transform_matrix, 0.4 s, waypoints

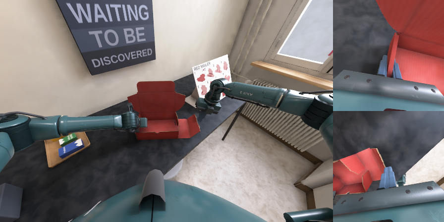R 522 -230 71, 0 21 -98, -18 -96 -21, 0. L 552 112 23, 60 -2 -80, -2 -100 1, 9. Base. Camera 112 -7 518, 74 -6 -67, -9 -100 0
right matrix: 0.984 -0.176 -0.001 0.522 -0.172 -0.963 0.210 -0.230 -0.037 -0.207 -0.978 0.071; gripper: 0.000
left matrix: 0.801 -0.024 0.598 0.552 -0.016 -1.000 -0.019 0.112 0.599 0.005 -0.801 0.023; gripper: 0.009
base: 0.000 0.000 0.000

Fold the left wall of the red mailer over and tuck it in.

right matrix: 0.984 -0.177 0.000 0.522 -0.173 -0.963 0.206 -0.229 -0.037 -0.203 -0.979 0.064
left matrix: 0.788 -0.014 0.615 0.554 -0.007 -1.000 -0.013 0.113 0.615 0.006 -0.788 0.018; gripper: 0.000
